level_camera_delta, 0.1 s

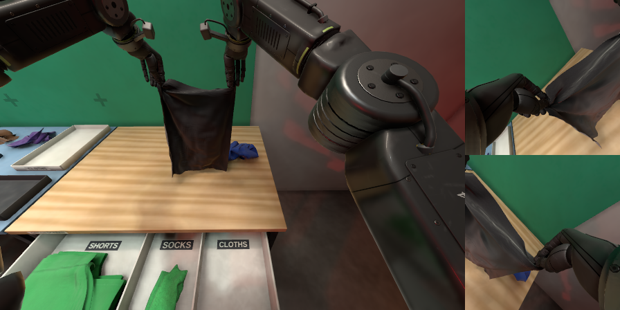R -6 141 512, 0 100 0, -14 0 99, 0, tips 11 36 104, 18 39 104, 2 42 107, -10 38 103, -24 40 92. L -226 140 508, 0 100 0, -12 0 -99, 0, tips 16 -42 103, 19 -49 107, 4 -32 101, -10 -38 102, -23 -40 92. Base. Head 5 40. Camera 684, 0 65 76, 100 0 0

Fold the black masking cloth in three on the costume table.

R500500500500500500500t508538475i496479487m503485492r500501500l500501500 L500500500t504469477i495531484m501504497r500500500l500500500 B500500500
